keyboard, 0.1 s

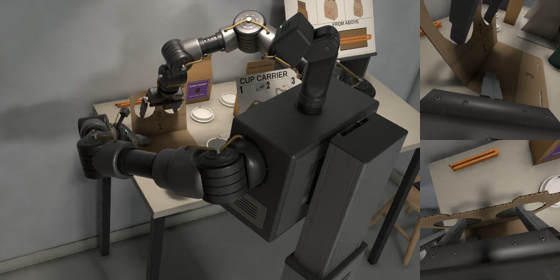R -38 1115 1597, -17 92 34, 90 1 43, 110. L -71 1175 1508, 66 47 59, 66 1 -75, 0. Base. Camera 1191, 7 60 79, 99 -12 0

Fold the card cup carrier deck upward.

R> d3 r2 s6 i4 j2
